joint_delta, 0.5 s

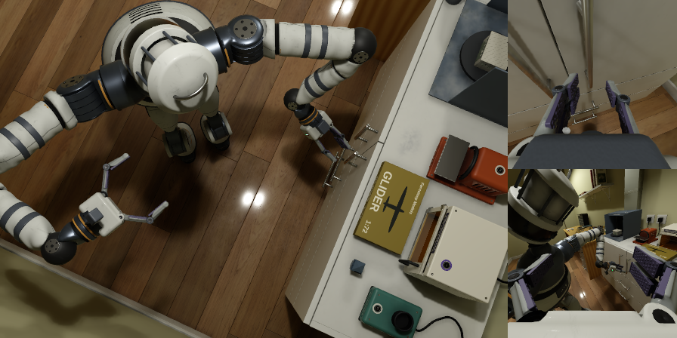R joints 158 62 60 102 15 -73 107, 324 -110 1121, -33 94 -7, 93 32 -17, 120. L joints 122 69 13 132 -20 83 -38, 353 415 655, 76 39 -52, 46 -89 0, 46. Torso joints 371. Camera 533 50 2098, -15 6 -99, 36 93 0

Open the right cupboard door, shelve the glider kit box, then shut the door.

L493468523403523418532500
